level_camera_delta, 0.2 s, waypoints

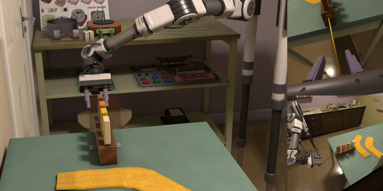R -166 581 1426, 14 57 -81, -99 0 -17, 50. Base. Camera 1445, -1 36 93, 100 2 0

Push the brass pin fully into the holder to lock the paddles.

R497515516475500495500 B500501500
